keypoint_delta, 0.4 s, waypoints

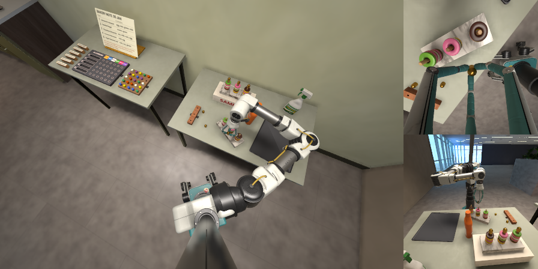R 187 886 363, -1 100 0, -39 0 -92, 15, tips 0 -10 199, 13 8 199, -14 8 199. Base. Camera 1039, 0 93 37, 100 0 0

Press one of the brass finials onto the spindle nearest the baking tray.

R581457491496501485508501512t500514495i480490491m521488491 B500500500
